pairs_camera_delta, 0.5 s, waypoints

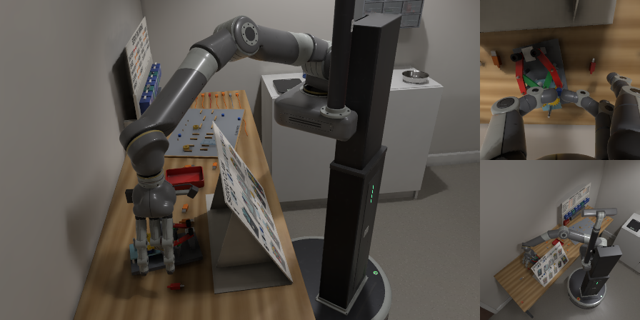R -195 197 1001, 4 85 52, 2 52 -85, 5, tips 0 -17 158, 30 94 176, 0 12 161, -30 95 176. Base. Camera 1611, -4 -87 -50

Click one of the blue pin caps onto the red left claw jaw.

position x=+0 y=+5 z=+3 rotation rx=-0.3 ry=-0.2 rz=+0.1 grip=-5 thumb thumb_x=+0 thumb_y=+7 thumb_z=-4 index index_x=+0 index_y=+0 index_z=+0 middle middle_x=+0 middle_y=-10 middle_z=-5 ring ring_x=+0 ring_y=+0 ring_z=+0 | base forward=+0 left=+0 turn_left=+0.0
